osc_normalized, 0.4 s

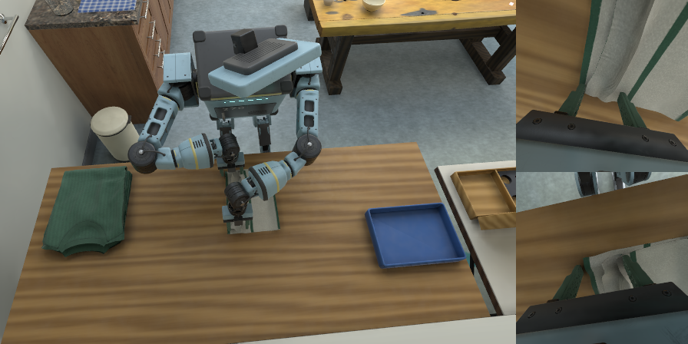R 330 -86 22, 0 -2 -100, -2 100 -2, 72. L 583 -80 25, 20 -5 -98, -2 100 -5, 60. Base. Camera 985 -55 1172, -49 6 -87, 12 99 1

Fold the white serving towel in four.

[0.006, -0.169, -0.008, -0.020, -0.006, 0.001, -0.15, -0.002, -0.152, 0.006, -0.082, -0.018, -0.001, 0.03, 0.000, 0.000, 0.000]
